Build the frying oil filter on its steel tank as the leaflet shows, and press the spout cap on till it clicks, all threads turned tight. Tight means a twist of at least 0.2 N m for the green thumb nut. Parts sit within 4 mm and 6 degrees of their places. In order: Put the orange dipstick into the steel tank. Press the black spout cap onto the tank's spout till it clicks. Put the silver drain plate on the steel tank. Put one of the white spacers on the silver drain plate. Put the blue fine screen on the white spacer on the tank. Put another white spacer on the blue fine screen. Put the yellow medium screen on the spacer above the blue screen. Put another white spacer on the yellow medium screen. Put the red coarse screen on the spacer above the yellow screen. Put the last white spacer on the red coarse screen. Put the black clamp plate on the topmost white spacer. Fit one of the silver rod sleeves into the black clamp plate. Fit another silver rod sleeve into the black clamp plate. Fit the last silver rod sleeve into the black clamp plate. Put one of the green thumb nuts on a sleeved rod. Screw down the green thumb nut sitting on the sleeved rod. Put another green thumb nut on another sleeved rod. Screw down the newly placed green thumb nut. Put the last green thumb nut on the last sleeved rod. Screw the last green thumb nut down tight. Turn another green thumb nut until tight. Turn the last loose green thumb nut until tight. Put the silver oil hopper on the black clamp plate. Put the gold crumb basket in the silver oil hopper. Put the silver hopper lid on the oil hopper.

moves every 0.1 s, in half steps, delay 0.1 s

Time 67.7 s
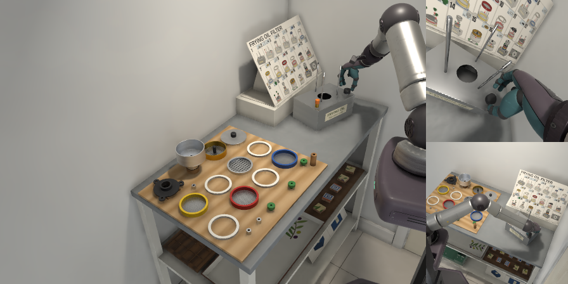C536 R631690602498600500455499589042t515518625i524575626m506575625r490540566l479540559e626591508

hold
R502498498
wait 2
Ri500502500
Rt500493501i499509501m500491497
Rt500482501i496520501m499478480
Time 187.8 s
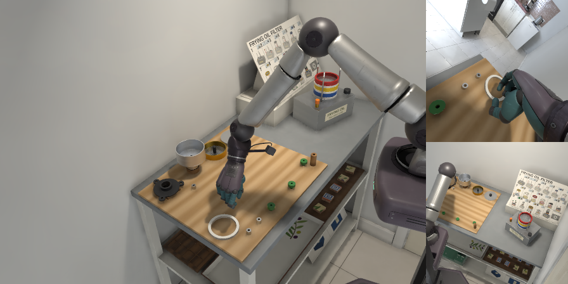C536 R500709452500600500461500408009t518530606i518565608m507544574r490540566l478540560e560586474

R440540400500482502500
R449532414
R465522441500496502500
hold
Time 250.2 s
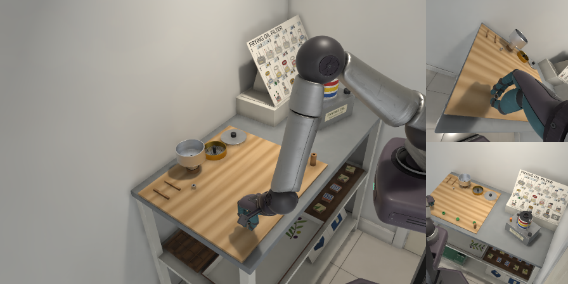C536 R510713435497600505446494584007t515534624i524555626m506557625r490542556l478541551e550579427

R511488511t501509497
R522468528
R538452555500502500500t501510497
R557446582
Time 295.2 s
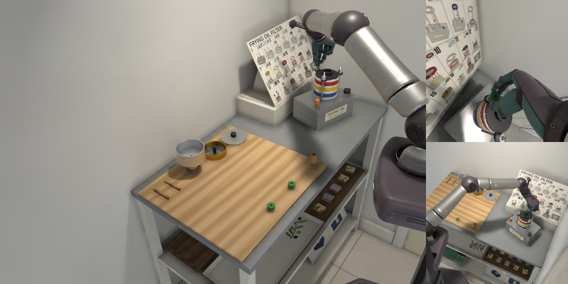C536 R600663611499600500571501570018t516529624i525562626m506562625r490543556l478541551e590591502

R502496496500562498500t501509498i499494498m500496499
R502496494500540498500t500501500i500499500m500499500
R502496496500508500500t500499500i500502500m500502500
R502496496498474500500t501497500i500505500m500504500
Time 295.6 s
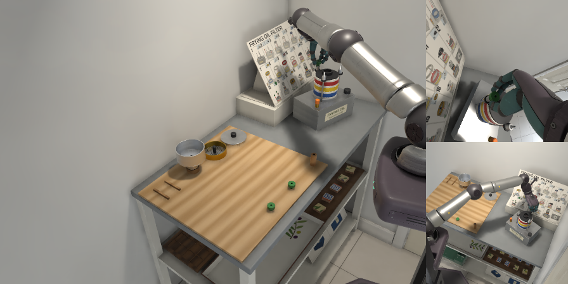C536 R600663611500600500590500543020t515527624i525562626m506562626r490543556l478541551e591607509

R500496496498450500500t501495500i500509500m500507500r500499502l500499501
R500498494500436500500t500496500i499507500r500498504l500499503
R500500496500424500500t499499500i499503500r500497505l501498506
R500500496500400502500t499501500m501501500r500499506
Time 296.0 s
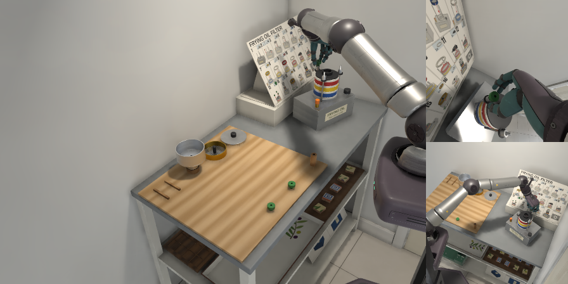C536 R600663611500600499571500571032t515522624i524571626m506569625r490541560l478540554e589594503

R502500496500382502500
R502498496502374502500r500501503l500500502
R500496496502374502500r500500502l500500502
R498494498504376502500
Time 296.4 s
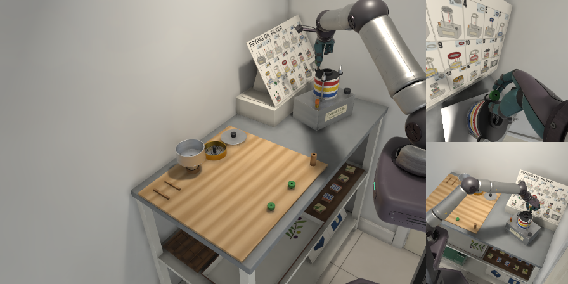C536 R600664611500600498517502599031t515523624i524570626m507570625r490541564l479539558e600582501

R498492498504378502500t500502500i500496500m500497500r500499502l500500502
R500490500502378504500t500505500i500493500m500495500
R502490500502378504500i500493500m500495500
R506492500502398506500t500504500i500494500
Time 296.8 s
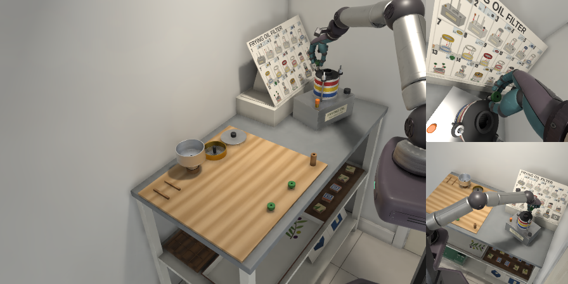C536 R599663611502600499447502585024t515527624i524565626m507566626r490540566l478539560e627585505

R508494497502438506500t500502499i500498499m500498499
R506496498500492504500t500509498i499496498m500496498r500500498l501500498
R504496496498550500500t501515496i499494498m499494497r500500497
R502496496500594500500t501516496i499493498m499492497r500500497l501500497
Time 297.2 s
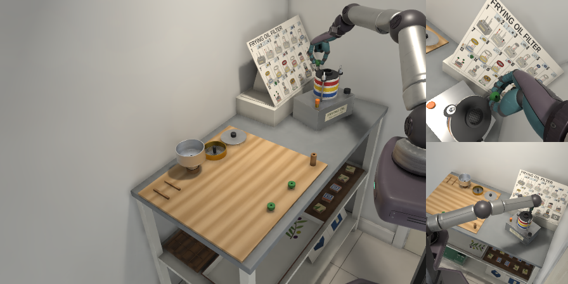C536 R599663611500600500424500565019t516528624i523561625m507564625r490540565l479539559e635597510

R502498496500614500500t501516495i499492497m499492497r500500497
R504498496502620500500m500491497r500500497l501500497
R506498498502622500500i499492498r500500497
R506496498502622500500t501514496m500490497r500500497l500500498
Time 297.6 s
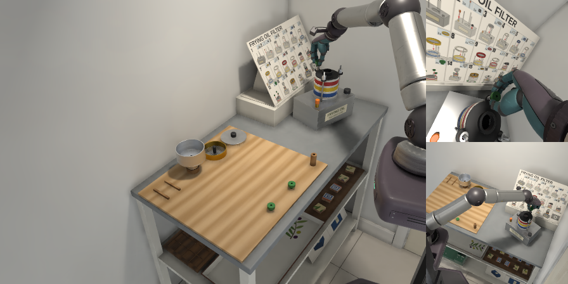C536 R599663611500600499488501599017t516531624i524561625m506565625r490540561l479539555e616580502

R506496498502626498500r500501497l500500498
R506496496500630498500
R504496496502622496500i498491497r500501498l500501498
R504496496502604496500
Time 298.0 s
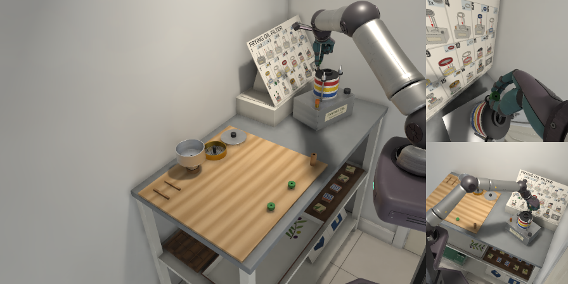C536 R599663612498600499551502586017t517530624i524561625m507564625r490541558l479539553e595585500

R504496494500586496500
R504496494500574498500t499514496i498492498m499492497r500501499l500501499
R503496492498556498500t500507499i499497499m500497499
Rt500499500i500501500m500501500r500500501l500500501
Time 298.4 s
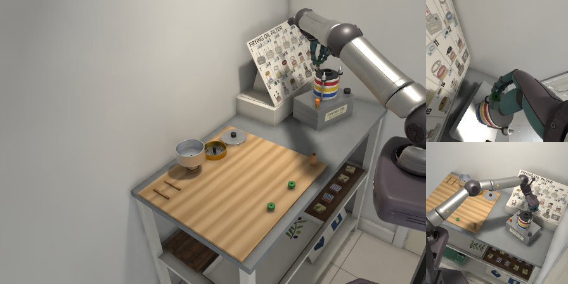C536 R600663612500600500588500547018t517529624i524561625m506563625r490542557l478541551e590605508

R501496492498498500500t500498500i500503500m500503500r500499501l500499501
R502496494500466500500t500496500i500505500m500505500
R500498494500444500500t499496500i500508500m500505500r500500502l501499502
R500500494500434500500t498496500r500498503l501499504
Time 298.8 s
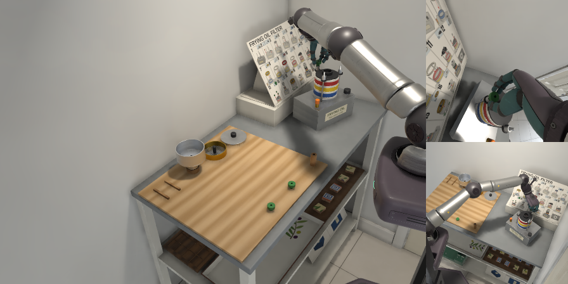C536 R600663611500600500585500552026t517525625i524565625m506568626r491541558l478540553e590604507

R500500496500416500500t498499500i500503500r500499505l500499503e521406464
R500500496500392502500
R500500496500376502500r499501503l500500502
R498498496500372502500r499501503
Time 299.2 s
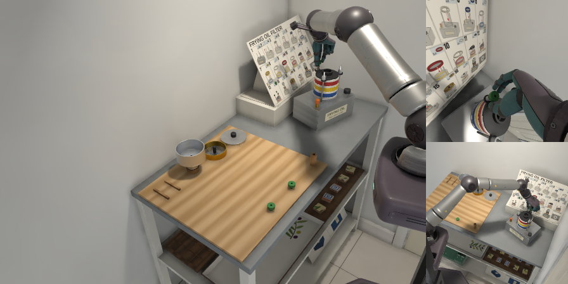C536 R600663611500600499547501588031t515523625i524570626m506570625r491540563l478539556e592588501

R498496496502376502500r500500502
R498492498504378502500r500500502l500500502
R498492498504378502500t500506500i500494500m500495500
R500490500502376504500
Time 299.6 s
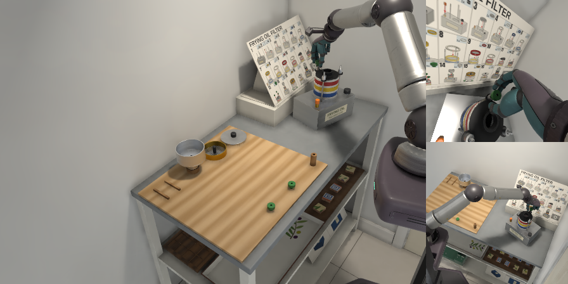C536 R599664611502600498467502594028t515525625i524568626m506569626r490540566l478539559e623582504

R502490502502378504500t500506500i500494500m500499500
R506492500502408506500t500505500i500495500
Rt500506498i499498499m500497499r500500499l501500500
R506494498500512504500t499512496i499496498m500493498r500500497l501501498
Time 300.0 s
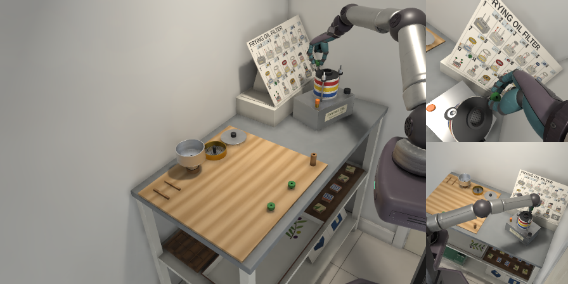C536 R599663611501600500421501562020t518529625i524562626m506566625r490540566l478539559e635597510

R502496498500566500500t499517494i498493497m500491497
R502496498500602500500r500500497l501500497
R504496498502618500500t499513496r500500497l501500498
R506496498502620500500t500512497i500495499r500500497l500500498
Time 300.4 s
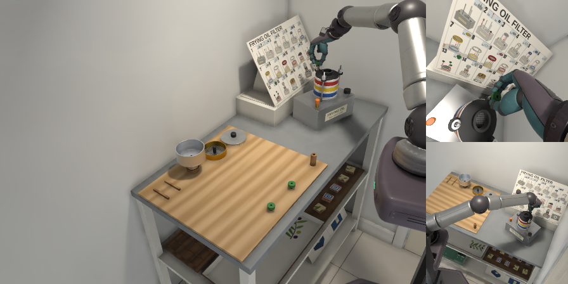C536 R599664611500600499451501587017t516531624i523561625m507565625r490540563l479540556e631588506

R508496499502622500500t501513496i499494498m499492497r500500497l500500498
R508496497502622500500t502515496i499493498m499490497r500500497l500500498
R508494497502626498500l500501498
R508494497500630496500r500501498l500501498
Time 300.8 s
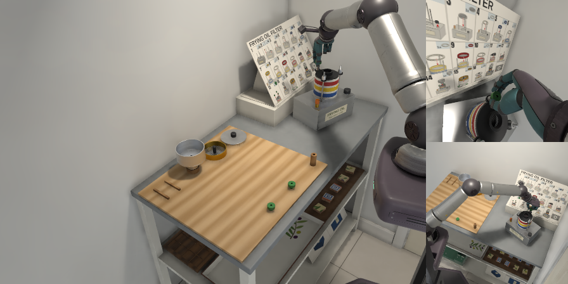C536 R599664611498600499529501596017t517531624i524562625m506565625r490540559l479540553e600582500

R506494496500618496500r500501498l500501498
R506494494500598496500
R506494494500582496500
R506496494500570496500t499512496i499494498m500494497r500501499l500501499
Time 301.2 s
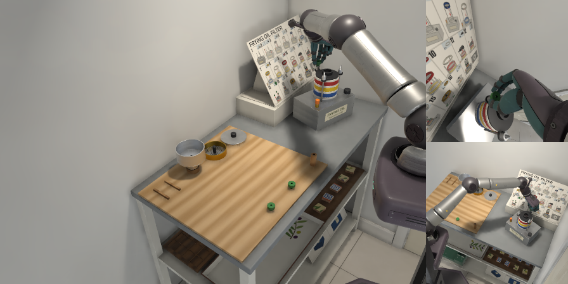C536 R599663612499600500580501560017t518530625i524561625m506564625r490541557l478541552e589598504

R505496492498550498500t500504499i500498499m500498499r500501500l500501500
Rt500499500i500502500m500501500r500500501l500500501
R503496490498510500500t500498500i500504500m500504500r500499501l500499501
Rt500497499i500506500m500506500
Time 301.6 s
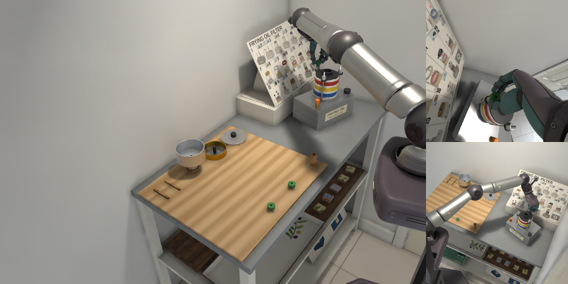C536 R600663612500600501591500542020t519527625i524562625m507564625r490541557l478541552e591608509

Rt498496499i500506500r500499504l500500502
Rt497496499l500500503
Rt497498500r500499504l500500503
Rl501497504
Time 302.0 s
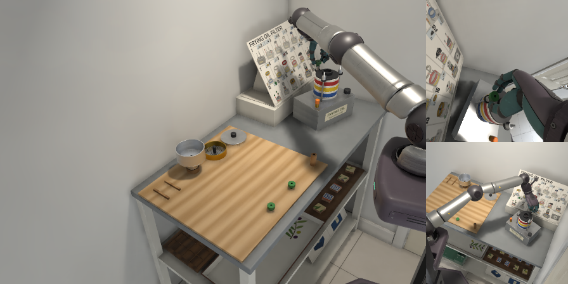C536 R600663611500600500591500541031t516523624i524569625m507570625r490540562l478541555e592609509

Rr500500502l501498503
R502498496500496500500t500501500r500501504l501499503
R502498498500478500500
R502496498500456500500r500500502
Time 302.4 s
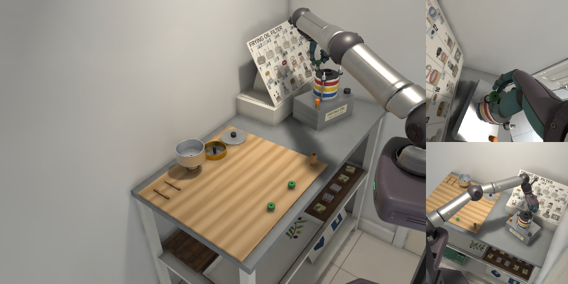C536 R600663611500600500589500545030t515524624i524569625m507570625r491540565l479539559e591607509

R500496496500440500500r499500501l500500501
R500496494500432500500
R502498496502410500500
R502500496500388502500
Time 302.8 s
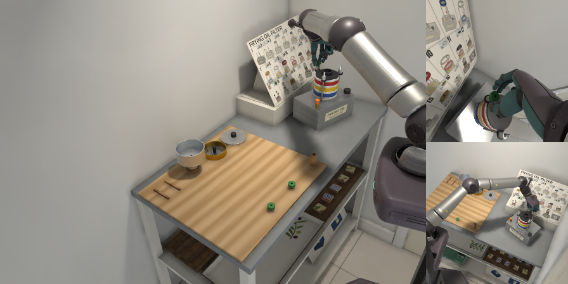C536 R600663611500600499570501571030t515524624i524569625m507570625r490540566l479539560e589596503

R502500496500376502500
R500498496502374502500
R500494496504376502500
R500492498504378502500
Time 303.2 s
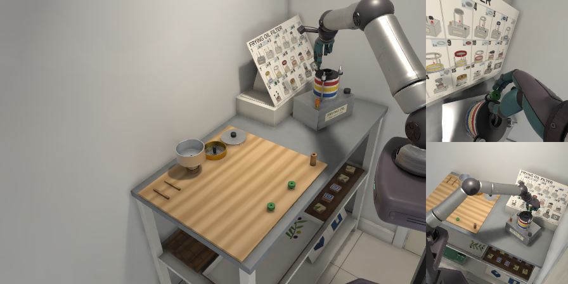C536 R600664611500600498506502600030t515524624i524569625m507570625r490540566l479539560e604582501

R500490500502378502500t500504500i500492500m500495500
R502490500502378504500
R504490500502384504500t500504500i500496500m500495500
R508494497502420506500t499504500i500497500m500495500
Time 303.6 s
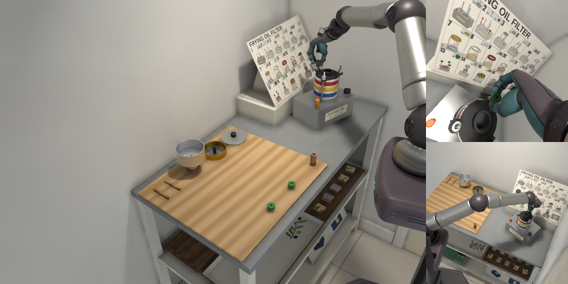C536 R599663611502600499432502573022t516526624i524562625m507565625r490540566l479539560e632592508

R508496497500468504500t499503499i499500500m500498499r500500499
R506496498500530502500t499510497i499496499m500496498r500500497l500501498
R504498498498580500500t500512496i499496498m499495497l501500497
R504498496500610500500t500510498r500500497l501501497
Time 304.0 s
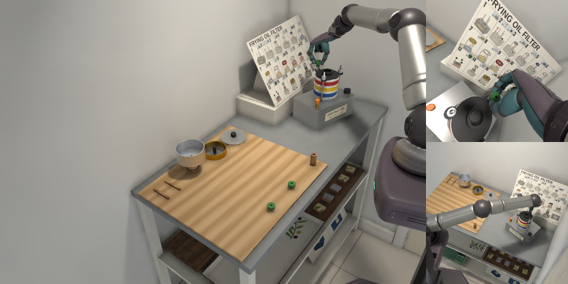C536 R599663611501600499434501575019t516528624i523561625m507564625r490540564l479539558e633591508

R504498496502620500500t501511498i499495499m499493498r500500497l501501498
R506498498502620500500t501512497i499494499m500492497r500500497l501500498
R506498498502620500500t501513496i499493498m500490497r500500497l500500498
R508498497500622500500t501513496i499492497r500500497l500500498e340520480
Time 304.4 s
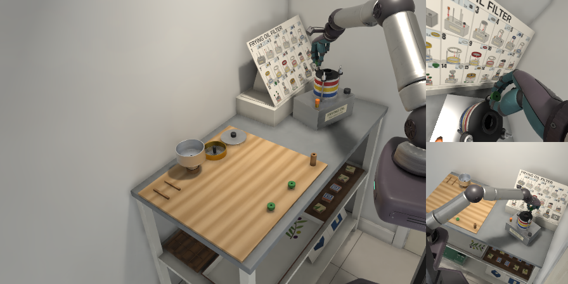C536 R599664611499600499498501600018t516530624i524562625m506565625r490540561l479540555e611580501

R506496496502628498500r500501497l500500498e351556494
R506496496502628496500l500501498
R504494496502612496500
R504496494500592496500t498514496r500501498l500501498
